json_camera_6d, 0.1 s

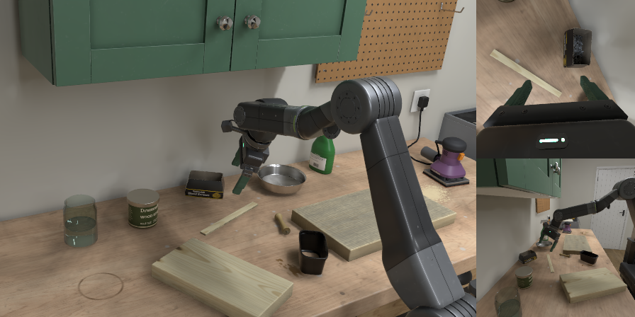R -3 46 1553, -38 69 61, -2 -67 74, 99. Camera 782, 9 -91 -41
{"arm": {"position": [-0.003, 0.046, 1.553], "rotation": [-0.926, -0.265, -0.269, -0.024, -0.671, 0.741], "gripper": 0.099}}

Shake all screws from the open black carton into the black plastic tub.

{"arm": {"position": [-0.016, 0.038, 1.597], "rotation": [-0.879, -0.395, -0.267, 0.025, -0.597, 0.802], "gripper": 0.099}}
